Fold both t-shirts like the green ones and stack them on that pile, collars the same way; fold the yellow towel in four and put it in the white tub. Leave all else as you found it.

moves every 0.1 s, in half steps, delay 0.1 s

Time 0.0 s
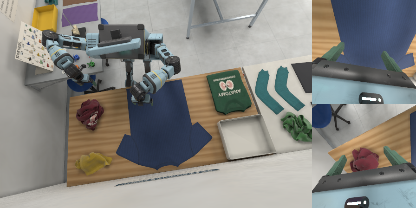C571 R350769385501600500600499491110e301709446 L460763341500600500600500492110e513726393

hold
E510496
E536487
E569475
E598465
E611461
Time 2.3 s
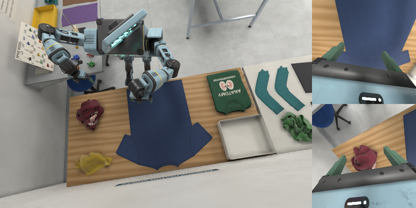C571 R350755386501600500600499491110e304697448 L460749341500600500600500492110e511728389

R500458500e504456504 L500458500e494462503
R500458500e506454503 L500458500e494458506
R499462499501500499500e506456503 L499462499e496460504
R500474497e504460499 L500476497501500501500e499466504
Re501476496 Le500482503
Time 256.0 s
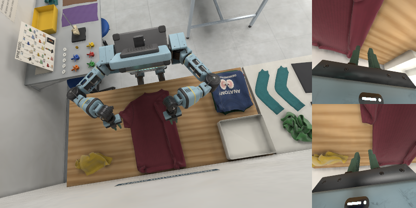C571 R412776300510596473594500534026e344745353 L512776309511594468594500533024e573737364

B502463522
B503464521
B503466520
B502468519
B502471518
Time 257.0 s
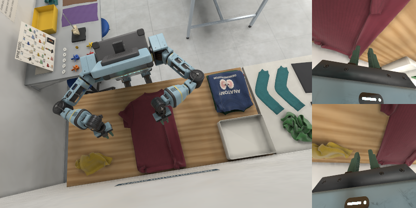C571 R399776286514596475589500546026e324745330 L497776309516594469589500546024e549737372

B501489507
B500493504
hold
hold
hold
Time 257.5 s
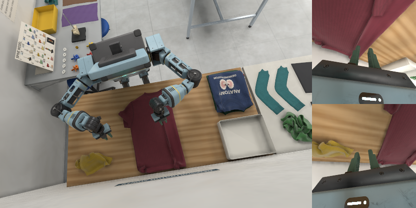C571 R397776284514596475588500548026e321745326 L495776309516594470588500547024e545737373

hold
hold
hold
hold
R518502489498504499512 L478504510504504501522
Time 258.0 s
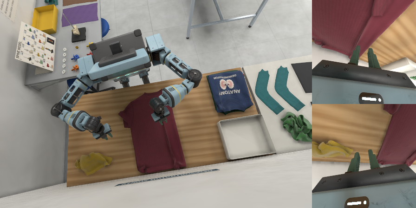C571 R397776284514596475588500548026e321745326 L495776309516594470588500547024e545737373

R535504475494510498500 L452510521506510502500
R553510464490514497500 L428516530510514503500
R561514456489518497500 L413520538513518504500
R565518453489518497500 L406524541513518504500
R563518452489518497500 L404526540513518504500e452510465
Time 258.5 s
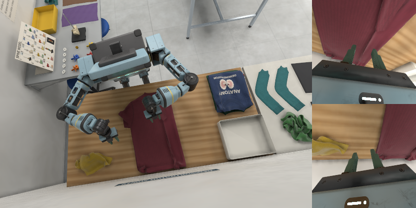C571 R409779276512593467593501537038e331746320 L478780316511597476593499537046e540739368

R560520453489520497500 L405528538513520504500e450510466
R556524454489520495500 L406530534513520506500e445514467
R551528455487518496500 L407532532513518506500
R547528454487518496500 L405530530513518504500
R544530457490512497500 L406532528511512503500
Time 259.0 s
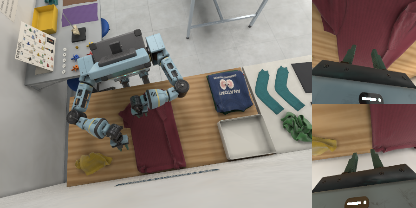C571 R425785263508589455598501520038e348749315 L452788326503599487598499520046e525742358

R542532458494506498500 L408534527510506503500
R540536458496502499500e547508496 L409536525508504502500
R539540460496500499500 L410540523506502502500
R535544460496500499500 L410542523506500502500
R533550460496500499500 L410544521506500502500e417520490
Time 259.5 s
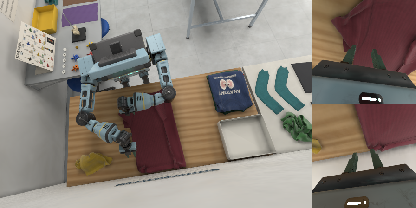C571 R436795252507587451599500515038e362753313 L427798333501600495599500515046e504749351

R531554461496500499500 L411546519506500502500
R528554464496498499500 L413544518506500502500
R521542471496498499500 L431536513
R513530479 L454526507502500501500
R505516489 L476512503
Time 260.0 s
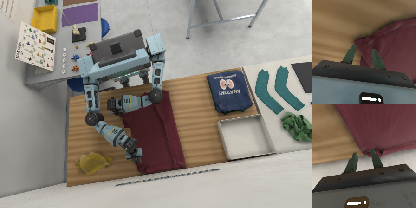C571 R443808242508585449599500515038e375759315 L405809337501600500599499515046e482755350

L493504502
hold
hold
hold
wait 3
L502500501
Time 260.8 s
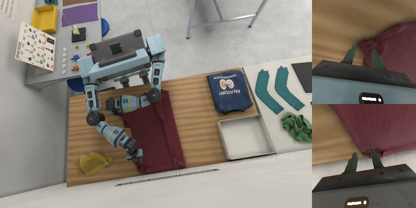C571 R443810241508585448599500515038e377760315 L404810338500600500599500515046e479756351

hold
hold
hold
R502512494 L501512502
R503534482 L502536507
R502538480 L503542509
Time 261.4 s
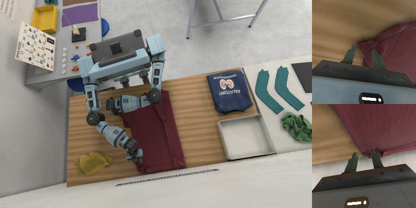C571 R443811241508585448599500515038e377760315 L404811338500600500599500515046e480757351

R500522487 L501524504499500502500
R501508496 L499510502
R501504498 L499506502
R501506498
R501506496 L500504500
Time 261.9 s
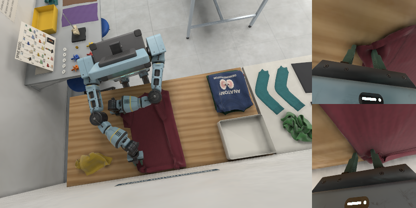C571 R443816238508585448599500515038e381762316 L404817339500600500599500515046e480760351

R499506498 L500506500
hold
R499506498499502502500
R499508498 L500504500
hold
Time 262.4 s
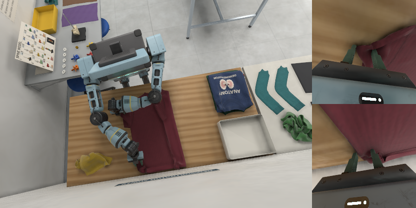C571 R444816238508585448599500515038e382762316 L404817339500600499599500515046e480760351

hold
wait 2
R500508500500500500490 L502506501502500501490
R504508499500500500490 L506504500502500501490
R506508500501500502490 L510504501502498501490
R508508500501500502490 L510506501499500502490
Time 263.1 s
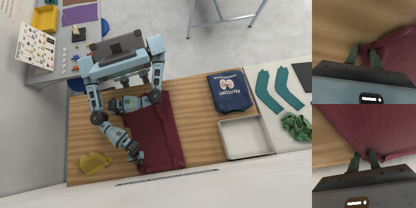C571 R444816238508585448599499515022e382762316 L405817339500600500599500515035e481760351

R506508500501500502490 L510506501500500500490
R508508500500500500491 L510506501500500500490
R506508500500502500495 L513504500502500501490
R508508500 L511506499502500501492
R506508500 L508506500500498500493
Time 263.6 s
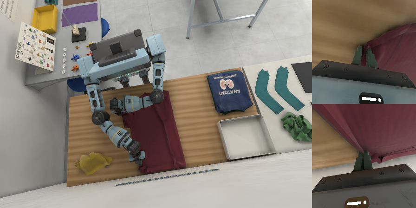C571 R446816238508585448599500514004e385762317 L408817340500600500599500515010e484761351

hold
hold
L502506499
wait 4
R503498503500498500500 L506488500
R505488506 L509468498502502499500
R505474504 L515448500502502501500
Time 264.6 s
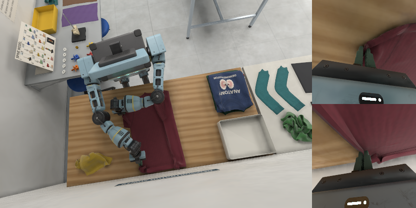C571 R447816238508585448599500515004e385762317 L409816340500600500599500515008e485761351

R507464504498498499500 L520436504
R513462504496498499500 L530434505499500502500
R518466503496500499500 L538438505499500502500
R522470504496500499500 L546446506499500504500e552472501
R526474504496500499500 L552452507500500506500e560476503
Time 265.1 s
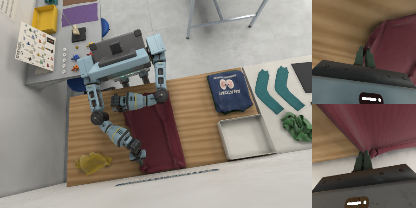C571 R450808239509584446599500516004e385759316 L415800341498600500599502515008e492754350

R528476504496500499500 L558458509500500506500
R528482504496500499500 L564466511500500506500
R530484503494500498500 L564472509500500506500
R532490505 L566480510500500508500
R534494506496500499500 L570490511500500508500
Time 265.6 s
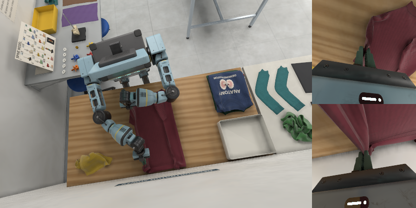C571 R457802240510581443599499516004e390756317 L431789343492600499599508515008e511750353

R534496506496500499500 L570496509499500510500
R532500505496500499500 L570502511499500510500
R532502504494500498500 L570508511499500510500
R532508504 L566518510498500512500
R532514505497500497500 L564526509498500512500e576522565
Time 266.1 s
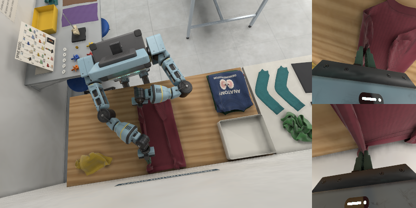C571 R466801242511579440599499516004e398756320 L450788346482598498597518514008e533754364

R528516504495500496500 L562532508498500514500
R526520504 L558538507497500516500
R524526505496500499500 L550548507497500516500
R522524503495500496500 L544552505497500518500
R516530503495500496500 L534558504498500520500
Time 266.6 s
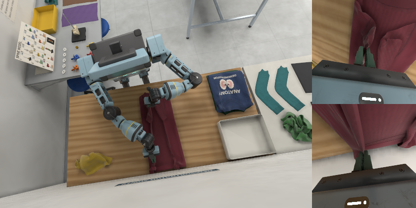C571 R474806243512577437599497516004e407757324 L466798348469595496594532514008e551762384

R512530502497500497500 L524560503498500520500
R506528500497500497500 L514552502497500516500
R504518499 L506536500497500511500
R500510500 L502520499
L500506500499500502500
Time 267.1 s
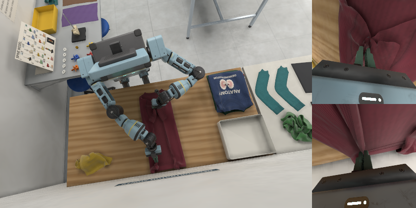C571 R477813243514574434599495516004e410761327 L472812349454588494588547513008e558770400

L500500500
hold
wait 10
R500500500500500500526 L500500500500500500525
hold
hold
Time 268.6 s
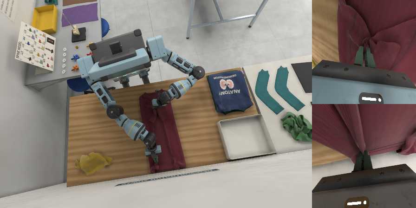C571 R477813243514574434599495516008e410761327 L472812349453588493587547512010e558771400

hold
hold
hold
R500492500 L504496501
R501476502500502500500 L512484502500498500500
R499456510e477478478 L525466499501498496500
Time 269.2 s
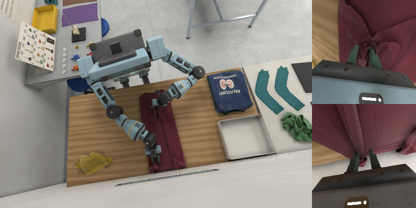C571 R477812243514574434599495515030e410761327 L473812349453588493587547513033e558770401

R494440519504500501500 L538446499502500492500
R487438523506500502500 L542440498501500490500e516454503
R486446527506500500500 L542448498498500487500
R481460530506500502500 L541458496496498486500
R474468532508500502500 L539466489492498485500
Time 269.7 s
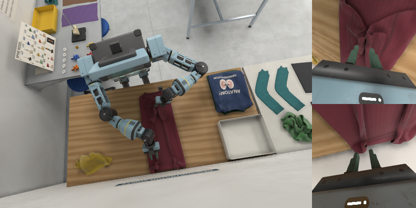C571 R474797249513577437599495515030e401755321 L483798349461592492591540513033e562761402

R471472533508500502500 L534470483488498484500
R465474533507500504500 L533472481488496484500
R460474536507500504500 L532474476488496484500
R455476539508500502500 L532476472486496483500
R448478541506500502500 L531476468486496483500
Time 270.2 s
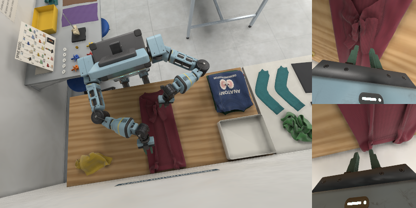C571 R465789259511581442599497515030e388753316 L493790344475595481595527512033e564755403

R441480543506500502500e435492487 L530478463488498484500
R437482543508502502500 L527480460488498486500
R432484544507502504500 L525482458486496483500
R429488547507500504500 L523484453486496483500
R422492551508500502500 L521488450488496484500
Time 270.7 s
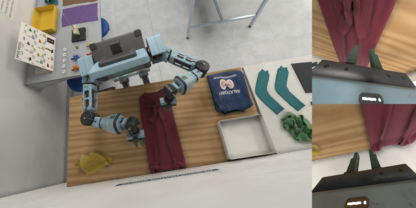C571 R448784271509584446599498515030e371752313 L501785333491595469598514513033e563752399

R417494552508500502500 L518490447488498484500
R413494553508500502500e418496509 L515492444486498483500e486490471
R420498549507500504500 L511494449488496486500
R438500538505500504500 L507496462491496489500
R463502524506500502500 L505498476
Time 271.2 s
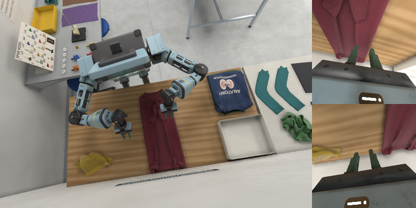C571 R427782285507587451599500515030e350752315 L505782319505591459599502515033e559750391

R484502510
L501500498498500499500
hold
hold
B498501499
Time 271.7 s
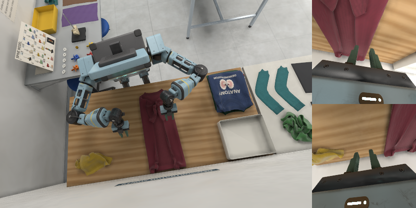C571 R424782287507588453599500515030e345752316 L505782317507590457599500515033e558750390

B494505497
L501500502 B487512495
B480518492
B474523490
B469527488
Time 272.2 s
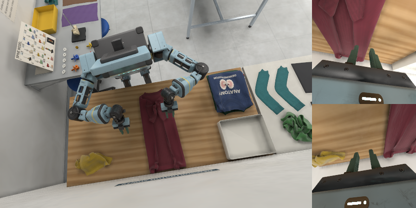C571 R424783295506588453599500513030e346752323 L507783323506590457599500513033e560750394

B465531486
B462534484
B460535484
B460536484
B460536484
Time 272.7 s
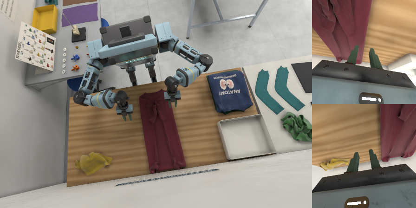C571 R429782319503588453600500507030e352752351 L512782343503590457600500508033e569750410

B462534484
B464532485
B468529486
B473524489
B478519491
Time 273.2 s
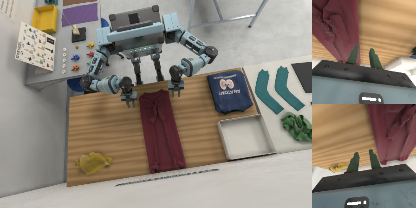C571 R434782343501588452600500502030e359752380 L519782362501590456600500502033e580750426

B484513494
B491507496
hold
hold
hold
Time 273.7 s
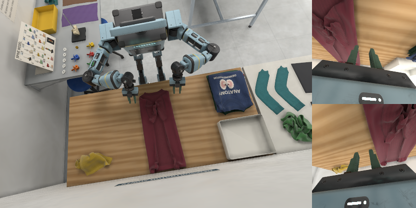C571 R435782350500588452600500500030e362752390 L520782367500590456600500500033e583750431

hold
hold
R506512511498496500508 L487514506498496500506
R511530520496492499500 L474530510494492499500
R518546531496488499500 L463544517492488499500
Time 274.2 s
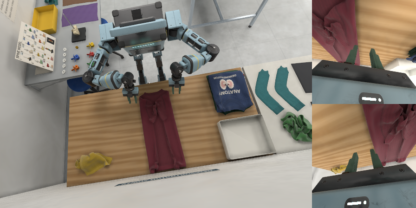C571 R436784351501587452600500502038e362753390 L518784368501590455600500502039e583751431

R522554540494484499500 L456554522490484501500
R524558542494484499500 L456560526488486500500
R522560542494488499500 L457562528488488498500
R524562544492492499500 L459562530490492499500
R522560542492496499500e513534506 L463560531492498499500e477536493
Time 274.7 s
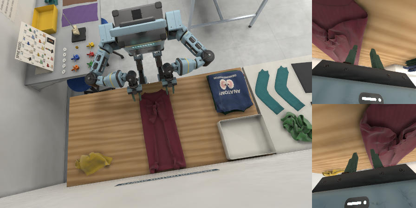C571 R442799362507585447599500514038e361762392 L507800374508585447599500515039e577761427

R517548533e512526504 L472548526e484526496
R513532524496500497500e510520503 L481534519496500499500
R506518513 L490518511
R501506504500500500500
hold
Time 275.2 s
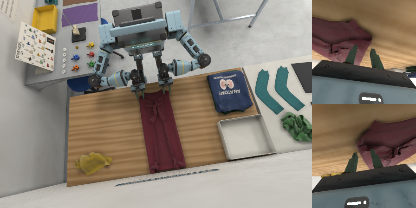C571 R445809369509582444599500515038e364769393 L501809380509582444599500515039e572768425

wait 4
R498500498
hold
hold
hold
R500512502 L499514504
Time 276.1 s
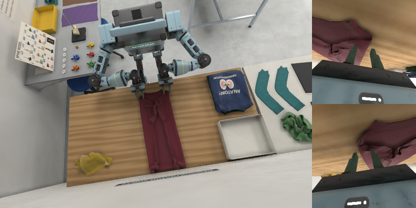C571 R445809368509583444599500515038e364769393 L501809380508582444599500515039e572768425

R497534504 L499536508
R496538501 L499538508
R498522500 L500522502
R500508498 L500508498
R501504496 L500504498
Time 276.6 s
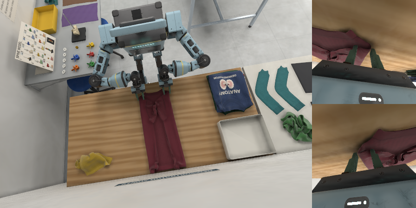C571 R444815368508582444599500515038e363772395 L501815381508582444599500515039e572772427

R501504496 L500504498
R501504496 L500504498
R500504498 L500504498
R500506498 L500506498
hold
hold
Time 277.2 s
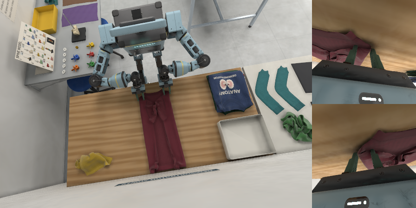C571 R445816368509582444599500515037e363772395 L501816380508582444599500515038e572772427

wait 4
R500506498500502500490 L498506498502500498462
R504506499500502500490 L496506497
R508506499502500502490 L494506497
R508506499502500502490 L494506497
R508506499502500502490 L494506497
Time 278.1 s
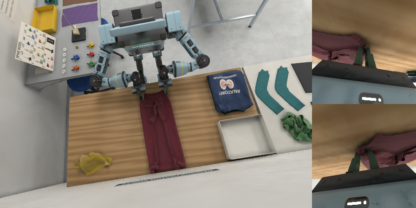C571 R446816368509582444599499515024e364773394 L500816380508582444599500515005e571772426

R508506499500500502491 L492506497
R508506501500500500493 L490506499
R506506501 L490506499
R506508501 L492508499
hold
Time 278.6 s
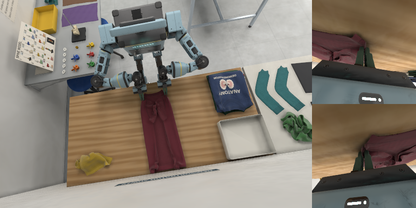C571 R448816368509582443599500515006e367773394 L498816379509582444599500515005e569773425

L498506500
hold
R502508500
L500508500
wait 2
R501490506506500501500 L499490506506502501500
R501470510510500501500 L498470512510502503500
R500444514512500502490 L496446514512500504500
